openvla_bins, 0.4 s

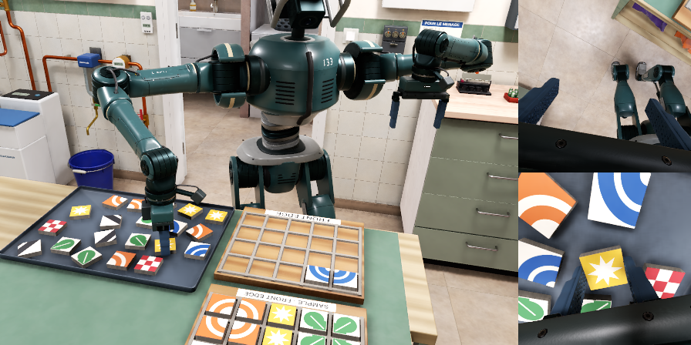R -222 167 1015, -4 89 46, 21 45 -87, 47. L 416 -132 1146, -3 89 46, -100 0 -5, 110. Base. Camera 640, 3 -89 -46

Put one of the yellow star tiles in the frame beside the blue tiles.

129 116 122 128 128 128 88 128 128 128 128 128 128 255 128 128 128
